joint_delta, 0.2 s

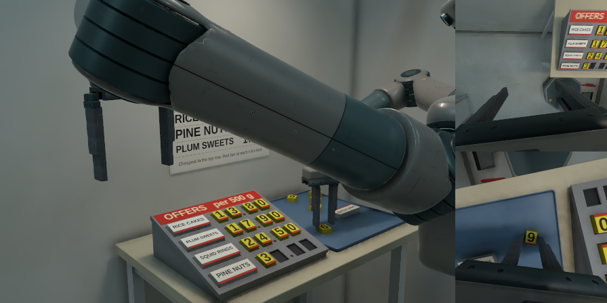R joints 106 47 -120 121 -90 68 -81, 513 -245 39, 0 0 -100, 47 88 0, 40. L joints 145 61 -125 105 118 -98 38, 500 417 336, 0 0 -100, 0 -100 0, 128. Torso joints 625. Base. Camera -121 850 510, 67 -72 -20, -73 -68 -2

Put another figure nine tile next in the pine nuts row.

R485498496499484492510500
